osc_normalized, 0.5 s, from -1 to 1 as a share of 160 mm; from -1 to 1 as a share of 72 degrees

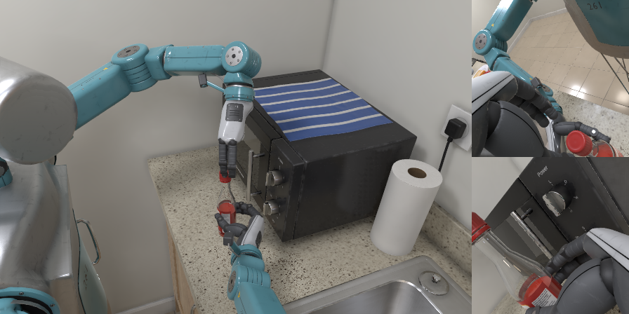R 455 94 1040, -29 94 -16, 96 29 -1, 38, tips 16 19 124, 21 72 126, 4 73 125. L 454 100 1183, 0 1 -100, 44 90 1, 46, tips 15 -16 125, 21 -77 126, 4 -77 125. Camera 210 -517 1672, 32 75 -58, 93 -37 3

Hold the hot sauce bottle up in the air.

[0.000, 0.001, 0.000, 0.000, 0.000, 0.000, 0.51, 0.000, 0.000, 0.000, 0.000, 0.000, 0.000, 0.000, 0.000, 0.000, -0.001, 0.002, 0.006, -0.001, 0.005, 0.067, 0.04, 0.000, 0.000, 0.000, 0.000, 0.000, 0.000, 0.000, 0.000, 0.000]
